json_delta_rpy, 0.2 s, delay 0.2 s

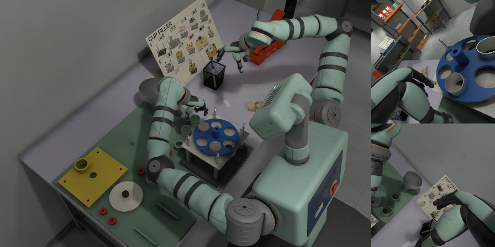R 475 -240 1096, 0 0 -100, 100 0 0, 81, tips 13 -10 103, 18 89 104, 3 90 105. L 501 -77 935, -1 1 -100, 50 87 1, 39, tips 13 -4 104, 12 -75 105, 5 -36 62. Base. Camera -29 643 1993, 40 -49 -78, -78 -62 -1

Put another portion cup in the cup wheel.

{"left": {"position": {"x": 18.3, "y": -3.7, "z": -36.0}, "rotation": {"roll": -0.4, "pitch": -0.3, "yaw": -0.2}}}
